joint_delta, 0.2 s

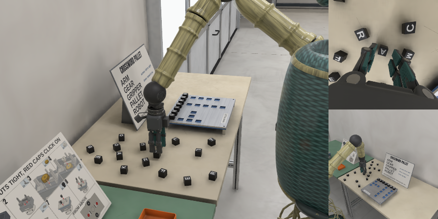R joints 128 2 38 107 -50 -40 51, 651 77 54, 0 1 -100, 28 -96 -1, 42. Torso joints 633. Base. Camera -72 1139 833, 49 -76 -43, -85 -52 -4

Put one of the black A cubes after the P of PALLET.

R496496499496500502500500
